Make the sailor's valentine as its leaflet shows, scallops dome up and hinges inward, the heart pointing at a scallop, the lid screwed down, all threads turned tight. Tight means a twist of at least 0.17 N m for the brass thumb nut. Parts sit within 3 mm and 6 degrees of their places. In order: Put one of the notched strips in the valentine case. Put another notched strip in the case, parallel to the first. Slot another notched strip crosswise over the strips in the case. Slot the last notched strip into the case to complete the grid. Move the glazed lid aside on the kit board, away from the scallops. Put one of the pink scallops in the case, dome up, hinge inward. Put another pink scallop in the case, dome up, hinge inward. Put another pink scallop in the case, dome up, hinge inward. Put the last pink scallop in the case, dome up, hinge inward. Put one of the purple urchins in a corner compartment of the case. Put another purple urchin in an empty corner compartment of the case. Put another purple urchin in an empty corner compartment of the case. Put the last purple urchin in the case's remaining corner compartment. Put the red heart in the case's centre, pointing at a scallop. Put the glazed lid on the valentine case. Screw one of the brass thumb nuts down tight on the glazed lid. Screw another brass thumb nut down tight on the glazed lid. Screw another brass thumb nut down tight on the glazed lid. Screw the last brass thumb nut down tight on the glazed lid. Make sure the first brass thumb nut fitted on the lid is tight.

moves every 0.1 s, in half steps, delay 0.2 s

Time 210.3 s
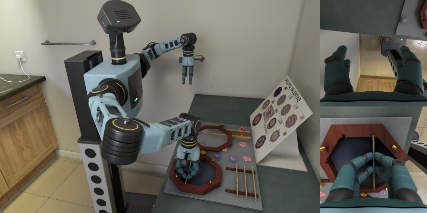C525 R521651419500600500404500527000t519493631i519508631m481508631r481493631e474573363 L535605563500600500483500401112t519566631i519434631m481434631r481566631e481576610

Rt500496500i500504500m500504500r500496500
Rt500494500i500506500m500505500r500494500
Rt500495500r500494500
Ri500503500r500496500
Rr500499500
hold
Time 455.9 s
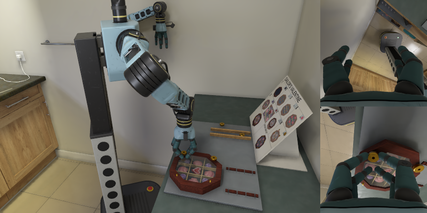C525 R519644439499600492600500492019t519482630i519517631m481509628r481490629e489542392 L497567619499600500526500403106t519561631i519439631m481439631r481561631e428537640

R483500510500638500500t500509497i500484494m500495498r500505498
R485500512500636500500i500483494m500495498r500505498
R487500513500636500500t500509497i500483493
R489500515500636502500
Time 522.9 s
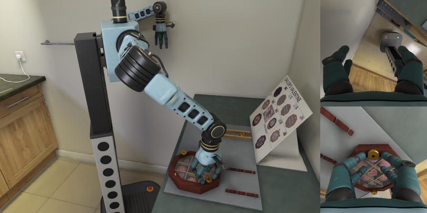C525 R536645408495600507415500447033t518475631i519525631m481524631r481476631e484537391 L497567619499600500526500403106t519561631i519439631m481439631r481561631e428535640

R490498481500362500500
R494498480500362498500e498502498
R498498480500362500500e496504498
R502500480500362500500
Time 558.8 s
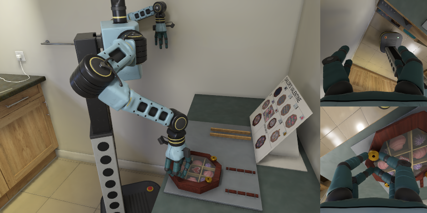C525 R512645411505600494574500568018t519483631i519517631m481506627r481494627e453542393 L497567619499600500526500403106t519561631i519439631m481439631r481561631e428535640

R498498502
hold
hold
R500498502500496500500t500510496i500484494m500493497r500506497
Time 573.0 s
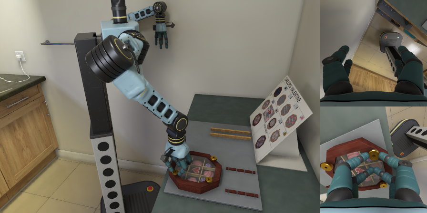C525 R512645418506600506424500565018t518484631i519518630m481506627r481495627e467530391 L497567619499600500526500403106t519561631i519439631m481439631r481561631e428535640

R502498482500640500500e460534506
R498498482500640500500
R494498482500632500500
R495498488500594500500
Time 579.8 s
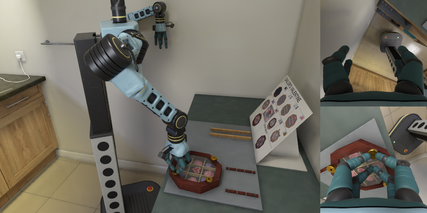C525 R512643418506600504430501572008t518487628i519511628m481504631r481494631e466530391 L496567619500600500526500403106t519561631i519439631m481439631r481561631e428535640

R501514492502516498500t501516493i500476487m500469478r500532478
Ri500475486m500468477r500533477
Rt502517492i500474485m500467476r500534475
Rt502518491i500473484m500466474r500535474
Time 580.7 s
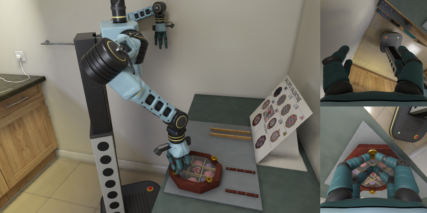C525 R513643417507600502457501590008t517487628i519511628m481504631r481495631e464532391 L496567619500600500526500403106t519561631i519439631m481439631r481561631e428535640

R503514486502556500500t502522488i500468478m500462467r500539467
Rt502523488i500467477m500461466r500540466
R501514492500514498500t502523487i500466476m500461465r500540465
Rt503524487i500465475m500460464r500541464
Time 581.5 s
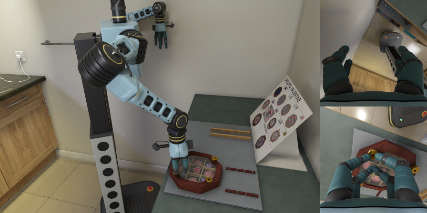C525 R513643415507600500495501600007t516487628i519511628m481504631r481495631e462534391 L496567619500600500526500403106t519561631i519439631m481439631r481561631e428535640

R500496496500486498500t502504498i500492496m500492492r500509492
R499490494t502490503i500511503m500517500r500485500
R500484496t501486503i500516503m500522501r500480501
R498482498i500518503
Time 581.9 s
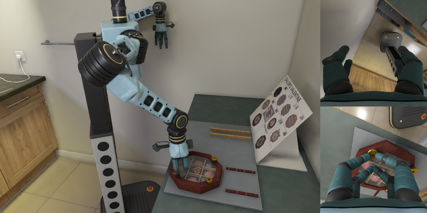C525 R514643415508600500490501599008t517487628i519511628m481504630r481494630e462534391 L497567619500600500526500403106t519561631i519439631m481439631r481561631e428535640

R498486502t500494501i500509502m500511501
Ri500503500r500495500
hold
hold
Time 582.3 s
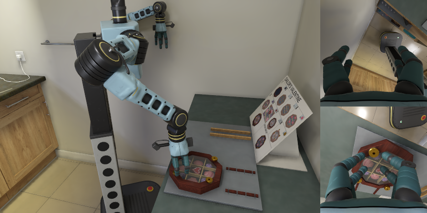C525 R514641415508600500489501599036t518474631i519526631m481524631r481476631e460532392 L497567619500600500526500403106t519561631i519439631m481439631r481561631e428535640

hold
hold
R500502498
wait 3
R519494512502482500500t500501500m500499500r500501500
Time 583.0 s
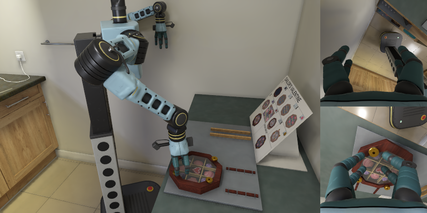C525 R514641415508600500489501599037t518473631i519526631m481526631r481474631e460532392 L497567619500600500526500403106t519561631i519439631m481439631r481561631e428535640

R543486526502462500500t500506499i500492499m500491498r500509498
R575486545502432500500t500502500i500498500m500498500r500502500e565520487
R596490557502412500500t500507498i500490498m500490497r500511497
R613496565502394500500t500499501i500501501m500503501r500498501
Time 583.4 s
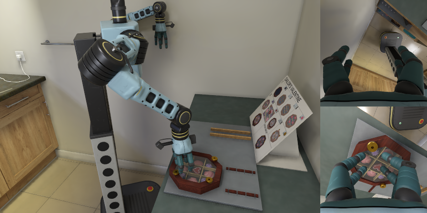C525 R518639417508600502476500597030t518477631i519523630m481522630r481478631e462532391 L497567619500600500526500403106t519561631i519439631m481439631r481561631e428535640

R617498569500388500500t500498501
R613502567500390500500t500497501
R603508562500398498500
R577516547502420498500
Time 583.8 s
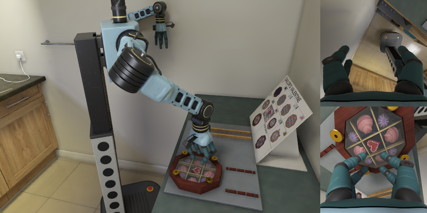C525 R537639429504600507424499565029t518477631i519522631m481522631r481478631e480538390 L497567619500600500526500403106t519561631i519439631m481439631r481561631e427535640

R551524531500446498500i500501500r500499500
R524520516500472498500
hold
hold
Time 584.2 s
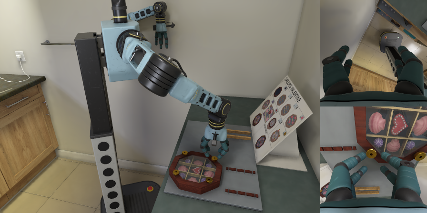C525 R550642437501600508403499525031t518476631i519524631m481524631r481476631e498543395 L497567619500600500526500403106t519561631i519439631m481439631r481561631e427535640

hold
hold
hold
hold
R498502498t500506500i500494500m500494500r500506500
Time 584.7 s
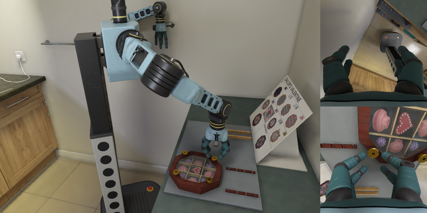C525 R551643438501600508402499522032t518476631i519524631m481524631r481476631e500544395 L497567619500600500526500403106t519561631i519439631m481439631r481561631e427535640

R498506498
Rt500506500i500494500m500494500r500506500
Rt500506500i500494500m500494500r500506500
Rt500501500i500499500m500494500r500506500
Rm500494500r500506500
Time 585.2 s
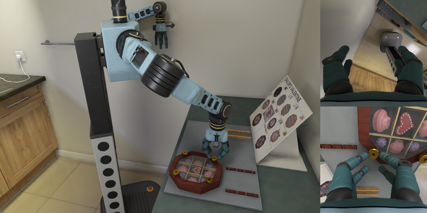C525 R551643438501600508403500522021t518482631i519519631m481519631r481481631e500544396 L497567619500600500526500403106t519561631i519439631m481439631r481561631e427535640

Rm500494500r500506500
Rm500494500r500506500
Rm500494500r500506500
Rm500494500r500506500
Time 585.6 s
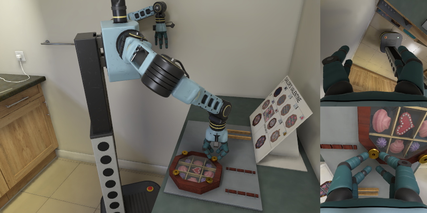C525 R551643438501600508403500522020t518482632i519519632m481512631r481488631e500544396 L497567619500600500526500403106t519561631i519439631m481439631r481561631e427535640

Rt500507497i500490496m500492496r500508496
hold
Rt500508498i500489497m500493496r500507496
Ri500491498
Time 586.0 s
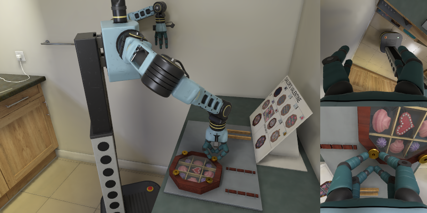C525 R551643438501600508403500522019t518483631i519518631m481506631r481494632e500544396 L497567619499600500526500403106t519561631i519439631m481439631r481561631e427535640

hold
Ri500493498m500492497r500508497
Rt500504499i500493498m500491496r500509496
Rt500505498i500492497m500489495r500511495
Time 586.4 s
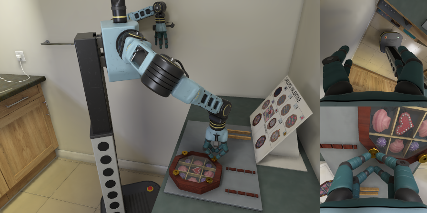C525 R551643438502600508402500522007t518488630i519512630m481506630r481494630e500544395 L497567619500600500526500403106t519561631i519439631m481439631r481561631e427535640

Ri500490496m500488494r500512494
Rt500506497i500489495m500487493r500513493
R498508498
R500510498t500508497i500487494m500485492r500515492
R500512498t500509497i500486494m500484492r500516492
R500514498502504500500t500510496i500484493m500483490r500517490
R502514498502522500500m500482490r500518490
R506514495502544500500t500511496i500482492m500481489r500520489
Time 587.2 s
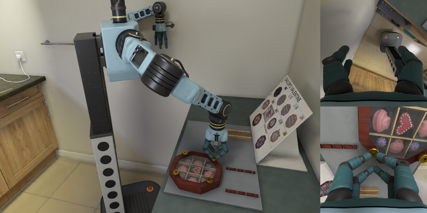C525 R551643438502600508403500522007t518488629i519512629m481505630r481495630e500544396 L497567619500600500526500403106t519561631i519439631m481439631r481561631e428535640

R507514493502562500500t501512495i500481491m500480488r500521488
R507514493502566500500t501513494i500480490m500479487r500522487
R506514495502548500500t501514494i500479489m500477486r500523486
R504514498502528500500i500478488r500524485
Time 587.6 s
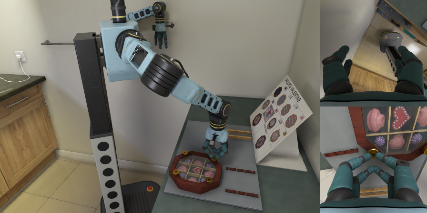C525 R552643437504600507411500546008t517488629i519512629m481505630r481495630e500544396 L496567619500600500526500403106t519561631i519439631m481439631r481561631e427535640

R502514498t502516493i500477488m500476484r500525484
Ri500476487m500475483
Rt503517492i500475486m500474482r500526482
R500514498502504500500t503518491i500474485m500473481r500527481
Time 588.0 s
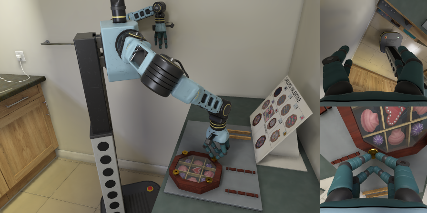C525 R552643437505600506419500559008t516488629i519512629m481505630r481495630e500544396 L496567619500600500526500403106t519561631i519439631m481439631r481561631e427535640

R502514496502522500500t503519491i500473485m500472481r500528481
R503514494502536500500i500472484m500471480r500529480
R503514494502536500500t502520490i500471483m500470479r500530479
Rt502521489i500470481m500469477r500531477
Ri500469481
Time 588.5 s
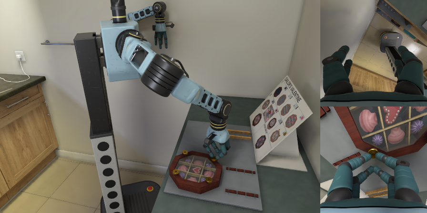C525 R553643437505600506425500566008t516488629i519512629m481505630r481495630e500544396 L497567619500600500526500403106t519561631i519439631m481439631r481561631e427535640

Rt503522488i500468479m500468475r500533475
Ri500467478m500467474r500533474
R498514496502506500500t503523487i500466477m500466473r500534473
R499514494502524500500t503524486m500465472r500535472
R501514492502542500500t503525486i500465475m500465471r500536471
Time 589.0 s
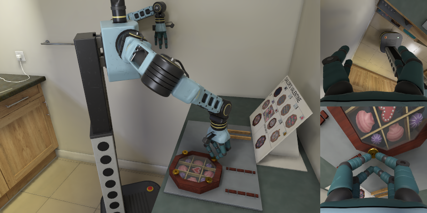C525 R553643436505600505431500572007t516488629i519511629m481505630r481495630e500544396 L497567619500600500526500403106t519561631i519439631m481439631r481561631e428535640

R501514492502540498500t503525485i500464474m500464470r500536469
Rt503526485i500463474m500463469r500537469
Rt503526484i500462472m500462467r500538467
R496514496502506500500
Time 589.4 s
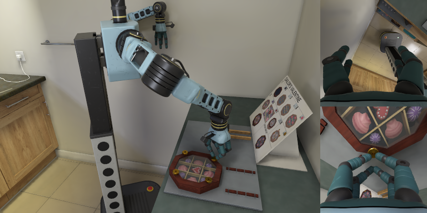C525 R554643436506600505443500582007t516488629i519511629m481505630r481495630e500544396 L497567619500600500526500403106t519561631i519439631m481439631r481561631e428535640

hold
hold
R496510496502494500500m500463467
R494506499502486500500t502519490i500472483m500473480r500527480
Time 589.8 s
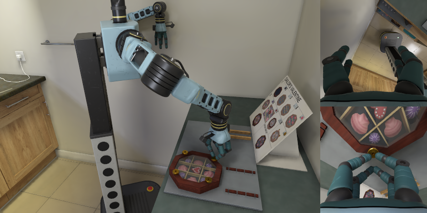C525 R554643436507600505446500584007t516488629i519511629m481505630r481495630e500544396 L497567619500600500526500403106t519561631i519439631m481439631r481561631e428535640

R494500499502486500500t502501498i500495497m500499496r500502496
R496494498t502488502i500512502m500519501r500481501
R496486496500498500500t502485502i500516502m500521502r500479502
R498482498t501485502i500516502r500482502
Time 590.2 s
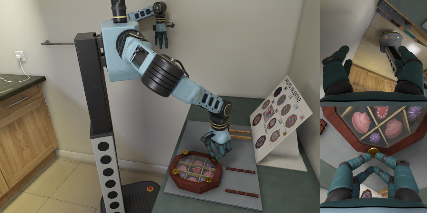C525 R554643436506600505441499581007t517488629i519511629m481505629r481495629e500544396 L497567619499600500526500403106t519561631i519439631m481439631r481561631e428535640

R498486500t500494501i500508501m500509501
R498492502t500499500
Rt500501500
hold
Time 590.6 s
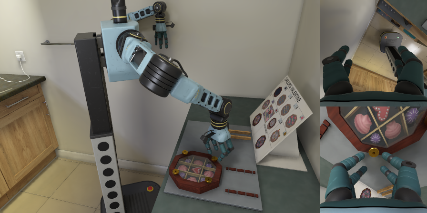C525 R553641436506600505440499580037t518473631i519526631m481525631r481475631e499543395 L497567619500600500526500403106t519561631i519439631m481439631r481561631e427535640

hold
R498480498t500494500i500506500m500507500r500493500
R496460498498500498500t500482500i500518500m500519500r500482500
R492432497t500471500i500529500m500529500r500471500
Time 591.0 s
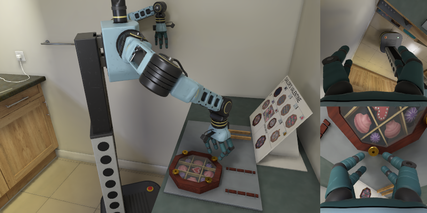C525 R553640436506600505440499580037t518473631i519527631m481526631r481474631e498543395 L497567619499600500526500403106t519561631i519439631m481439631r481561631e427535640

R484416498498500502500t500469500i500532500m500533500r500468500
R471414493496500504500i500524499m500524499r500476499e448486487
R457424490495500509500t500489499r500486499e449492489 Le504506502
R450450487493500511500
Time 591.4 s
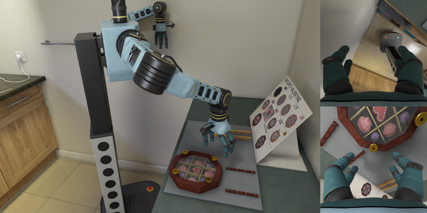C525 R552631435507600504440501580091t518445632i519552632m481553632r481448632e493541393 L497567619499600500526500403106t519561631i519439631m481439631r481561631e427535640

R450474487495500511500
R465494489i500501500
R481500494498500504500
hold
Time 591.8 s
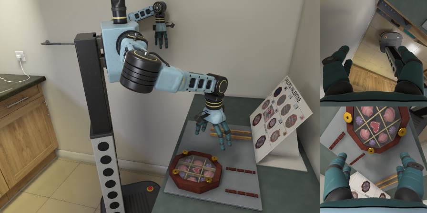C525 R545621433502600501440501580112t518434631i519565631m481565631r481434631e485539391 L497567619500600500526500403106t519561631i519439631m481439631r481561631e428536640

hold
hold
hold
hold
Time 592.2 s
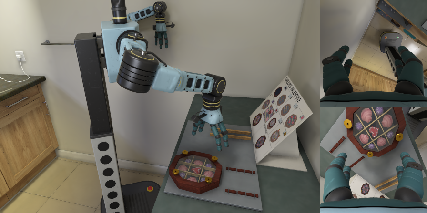C525 R543621432500600500440500580112t518434631i519566631m481566631r481434631e484539391 L497567619499600500526500403106t519561631i519439631m481439631r481561631e428536640

hold
hold
hold
hold
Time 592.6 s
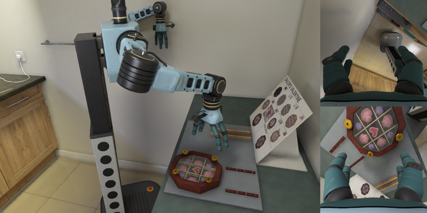C525 R543621432500600500440500580112t518434631i519566631m481566631r481434631e484539391 L497567619500600500526500403106t519561631i519439631m481439631r481561631e428536640

hold
hold
hold
hold
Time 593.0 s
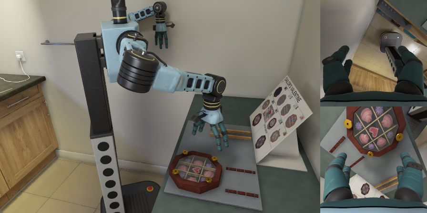C525 R543621432500600500440500580112t518434631i519566631m481566631r481434631e484539391 L497567619499600500526500403106t519561631i519439631m481439631r481561631e428536640

done
